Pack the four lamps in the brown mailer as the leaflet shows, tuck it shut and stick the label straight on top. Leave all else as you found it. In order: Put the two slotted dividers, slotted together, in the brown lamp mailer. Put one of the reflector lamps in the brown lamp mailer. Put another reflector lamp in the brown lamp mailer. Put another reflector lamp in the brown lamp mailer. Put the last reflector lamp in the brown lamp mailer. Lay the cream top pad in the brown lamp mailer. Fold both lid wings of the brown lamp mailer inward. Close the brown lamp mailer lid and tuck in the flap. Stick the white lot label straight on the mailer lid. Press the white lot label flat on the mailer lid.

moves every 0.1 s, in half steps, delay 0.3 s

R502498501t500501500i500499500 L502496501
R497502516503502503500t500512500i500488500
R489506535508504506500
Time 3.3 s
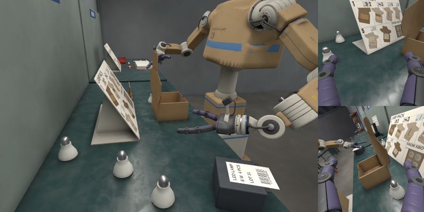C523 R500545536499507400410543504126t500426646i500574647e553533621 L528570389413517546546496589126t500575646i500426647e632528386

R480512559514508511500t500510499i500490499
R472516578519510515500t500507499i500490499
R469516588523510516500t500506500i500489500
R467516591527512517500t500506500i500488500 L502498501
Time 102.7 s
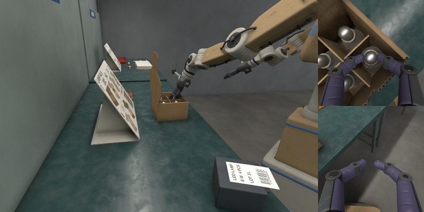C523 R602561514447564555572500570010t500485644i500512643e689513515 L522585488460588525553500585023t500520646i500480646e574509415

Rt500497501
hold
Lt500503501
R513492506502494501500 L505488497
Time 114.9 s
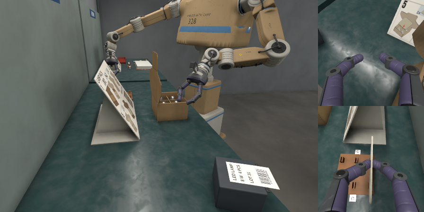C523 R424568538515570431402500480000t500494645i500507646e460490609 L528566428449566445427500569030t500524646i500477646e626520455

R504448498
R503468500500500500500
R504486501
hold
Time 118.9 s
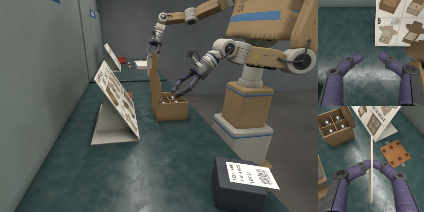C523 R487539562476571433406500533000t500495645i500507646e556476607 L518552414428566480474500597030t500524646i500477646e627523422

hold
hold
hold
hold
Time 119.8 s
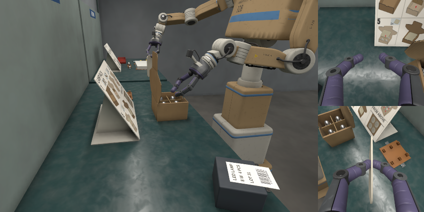C523 R488539561476570433405499532000t500495645i500507646e558478609 L518552414428566480474500596030t500524646i500477646e627523421

R566514410494480536500
R565514408494480539500
R563516410496482540500
R565518408499482543500
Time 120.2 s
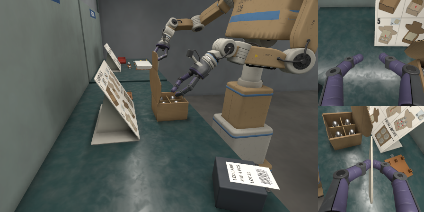C523 R501542544471564429404479521000t500495645i500507646e571488615 L518552414428566480474500596030t500524646i500477646e627523421

R563520407497484544500e537548476
R560520404499486546500
R556522406500486547500
R553524404500488547500
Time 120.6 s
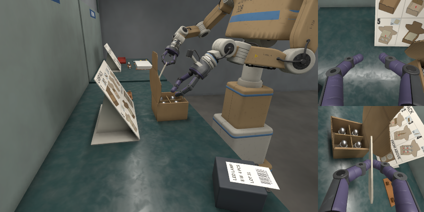C523 R513546525464553423412452508000t500495645i500507646e581498613 L518552414428566480474500596030t500524646i500477646e627523421

R551526402500490547500
R544526402502492545500
R539528402503494544500
R527524419502496535500
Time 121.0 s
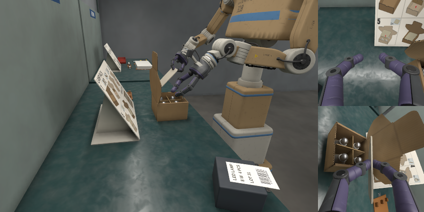C523 R524550504457540419433426499000t500495645i500507646e589509604 L518552414428566480474500596030t500524646i500477646e627523421

R517518439501498524500
R508510465500500513500
hold
hold
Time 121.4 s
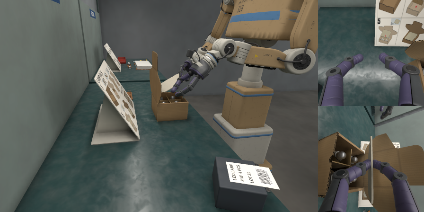C523 R531556485450527418458409495000t500495645i500507646e595519588 L518552414428566480474500596030t500524646i500477646e627523421

R503498500
R501500498
R494514501499500502500
R487528503
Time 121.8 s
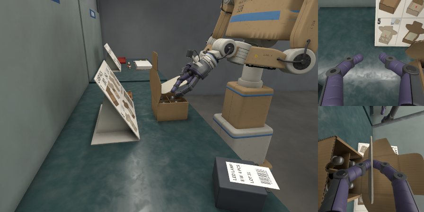C523 R532557480449524418463407495000t500495645i500507646e596520583 L518552414428566480474500596030t500524646i500477646e627523421

R486534501497498503500
R486536501497498503500
R489532501
R492528501
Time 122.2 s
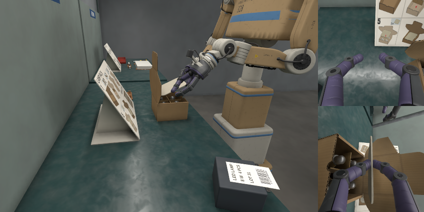C523 R531560480449523417464407496000t500495645i500507646e595521581 L518552414428566480474500596030t500524646i500477646e627523421

R494526501
R497520500
R500510500
hold
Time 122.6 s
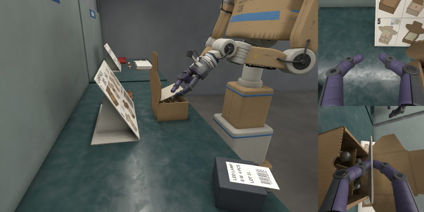C523 R528568480449522417465406497000t500495645i500507646e593521576 L518552414428566480474500596030t500524646i500477646e627523421

hold
hold
hold
hold
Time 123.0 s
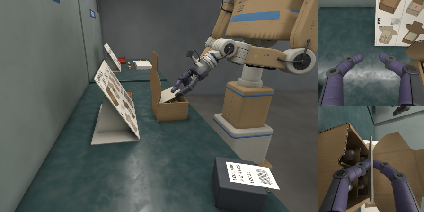C523 R527571480449522417465406497000t500495645i500507646e592521574 L518552414428566480474500596030t500524646i500477646e627523421

R500500503499500502500
hold
R502498501
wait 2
Rt500514493i500476487 Lt500497499i500504499
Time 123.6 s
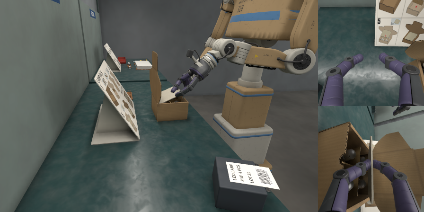C523 R527571480449521417466406497000t500495645i500507646e592521574 L518552414428566480474500596030t500524646i500477646e627523421

Rt500501500i500499500 Lt500486495i500519493
Rt500498500i500502500 Lt500495499i500507499
Rt500496500i500504500 Lt500486495i500520492
Rt500494499i500505499 Lt500505503i500492504
Rt500493500i500506500
Ri500504501
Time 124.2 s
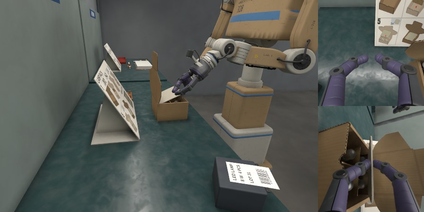C523 R527572480449521417466406497000t500493646i500509647e592521574 L518552414428566480474500596009t500515643i500489643e627523421

Rt500498501i500502501
Rt500499501
hold
R510496503 L511494512499502502500
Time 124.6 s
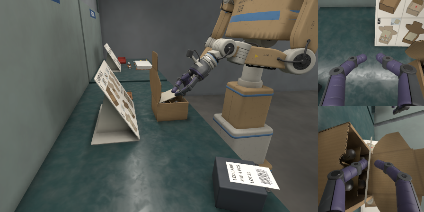C523 R527571480449521417466406497013t500485645i500515646e592521574 L518552414428566480474500596019t500519646i500483646e627523421

R526492506 L526490534496506507500
R545484511 L544484557494512513500
R561472514 L556480574492516516500
R554460529501500496500 L562476582490520518500
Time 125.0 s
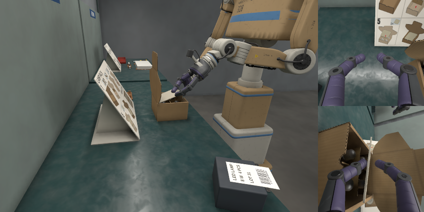C523 R527571481449521417466406497014t500485646i500515647e592521574 L519552415427566481474500597022t500519646i500481647e628523421

R529448550503498484500e509480580 L562472585490526518500
R498446563503498474500e482468586 L554470576490530515500
R472450565503498468500 L546470566490532512500
R456456560505498465500 L540470556491534508500
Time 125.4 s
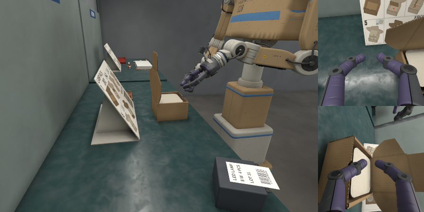C523 R538566484449523417464407496014t500485646i500515647e600521583 L530548429419557486485503599022t500520646i500481647e641524423

R453460552506498464500 L530468545491536505500
R450464545509500464500 L523470535490538502500
R449468541511502465500 L515472525492536501500
R446468538512502466500 L508474519491538498500
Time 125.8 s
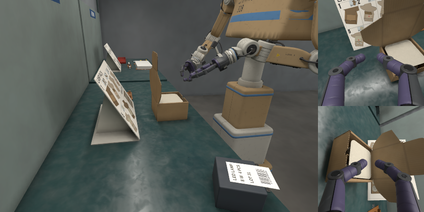C523 R534557497457536417445417493014t500485646i500515647e594514600 L540542444413549502507510599022t500520646i500481647e652522419

R445470533514504467500 L500478513491536495500e439464385
R442474530517506467500 L493480505489536494500
R439476527517506467500 L487482500488536493500
R434476524518508468500 L482488493488534490500
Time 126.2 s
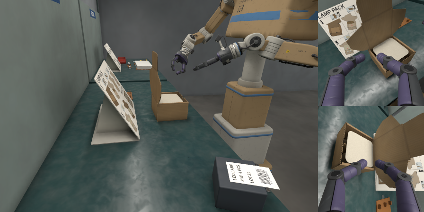C523 R524551507467551421425435489014t500485646i500515647e581505605 L543536451416549522533517593022t500520646i500481647e649518403

R435478519520508470500 L477492487486534489500
R433482512521510471500 L470494480485534487500
R428486506524512473500 L464498478484532485500
R432490498523510478500 L455500476483530483500
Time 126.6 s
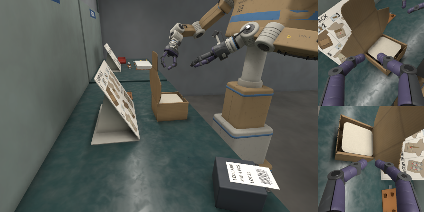C523 R511547513477566429411456487014t500485646i500515647e566497601 L541533452425555537556523580022t500520646i500481647e632508383

R442494489520508482500 L449502474481528482500
R460498488513506490500 L443506472478528482500
R483498496508504496500 L438510472478528482500
L430514471478524482500
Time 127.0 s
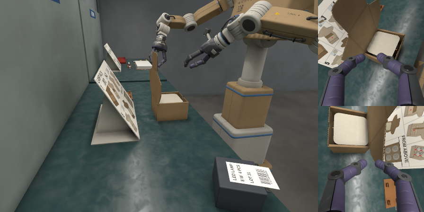C523 R496545515487580441404476489014t500485646i500515647e550485586 L533534448440566545574526562022t500520646i500481647e613497378

L426520470477522481500
L429522470476518483500
L441520475480512486500
L461514481486508491500
